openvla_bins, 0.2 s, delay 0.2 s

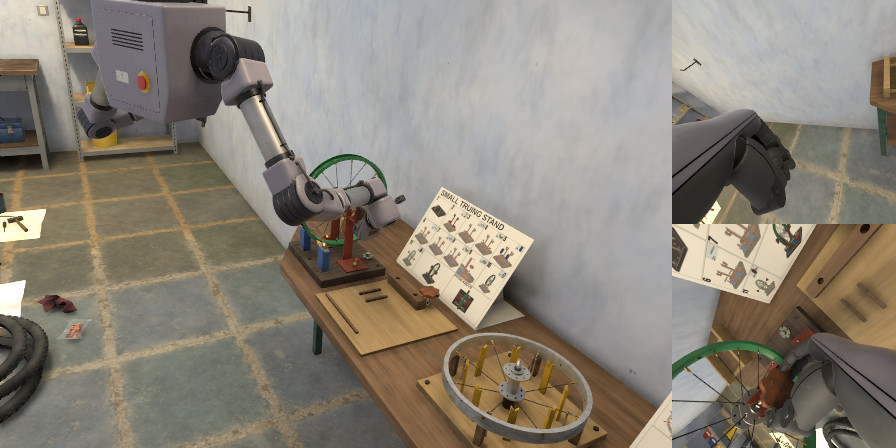R 77 -25 1588, -43 -40 81, 18 84 51, 52, tips 15 13 124, 23 80 126, 5 79 126, -12 43 55, -28 40 51. L -504 -377 1929, -6 90 43, -28 40 -88, 0, tips 21 -44 81, 20 -47 125, 5 -44 74, -11 -40 66, -27 -38 60. Base. Camera 871, 6 -90 -42

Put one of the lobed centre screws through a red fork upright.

128 128 127 128 128 128 151 128 126 128 128 130 128 128 130 128 128 128 128 128 128 128 128 128 128 128 128 128 0 128 128 128 128 128 128 128 128 128 128 128 128 128 128 128 128 128 128
